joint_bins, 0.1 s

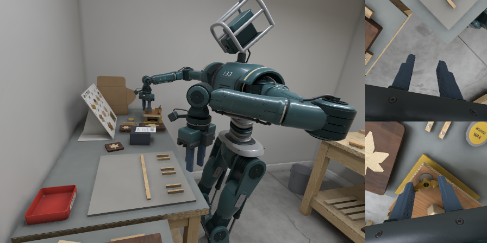R joints 78 79 -89 86 -93 80 -32, 419 -519 111, -1 -2 -100, 63 -77 1, 38. L joints 80 84 -76 118 -89 95 -26, 355 384 196, -3 1 -100, -87 -50 2, 36. Torso joints 474. Base. Camera 542 860 498, -26 -91 -32, -96 25 7

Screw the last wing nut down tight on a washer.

127 126 130 126 128 130 165 67 128 128 128 128 128 128 128 83 128 128 128 128
